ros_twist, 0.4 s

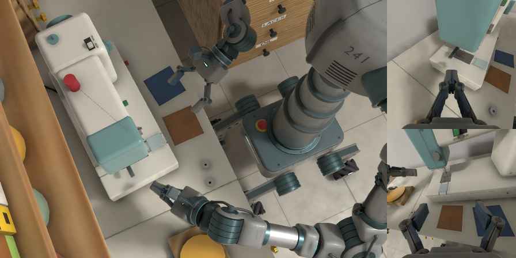R 381 -115 877, 86 27 -43, 18 -95 -24, 96. L 529 80 884, 48 -70 -53, -83 -56 -1, 0. Camera 519 268 2052, -11 -24 -96, -91 41 0

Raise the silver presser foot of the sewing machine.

right_twist: {linear: {x: -0.011, y: 0.032, z: -0.033}, angular: {x: -0.21, y: 0.04, z: -0.12}}
right_gripper: {position: 0.096}
left_twist: {linear: {x: 0.013, y: -0.018, z: -0.023}, angular: {x: 0.00, y: 0.00, z: 0.03}}
left_gripper: {position: 0.000}
